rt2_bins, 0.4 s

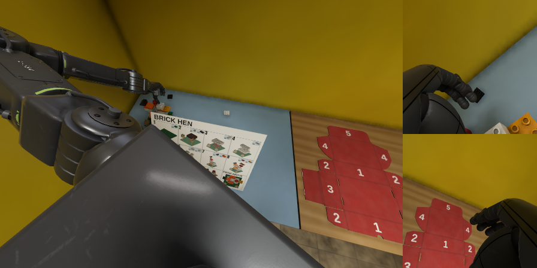R 462 -332 1290, 0 0 -100, 100 0 0, 81, tips 13 -10 103, 18 89 104, 3 90 105, -11 90 102, -24 88 86. L 349 529 983, 3 -5 -100, -89 -45 0, 42, tips 13 -11 104, 20 -66 105, 5 -66 105, -8 -34 54, -18 -34 48. Base. Head 40 61. Camera 102 43 1519, 36 31 -88, 65 -76 0

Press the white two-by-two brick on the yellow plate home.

0 128 128 128 128 128 128 0 128 128 128 128 128 128 128 128 128 128 128 128 128 128 128 129 127 111 130 128 128 122 127 128 128 128 128 128 128 128 128 128 128 129 128 128 129 128 128 128 128 128
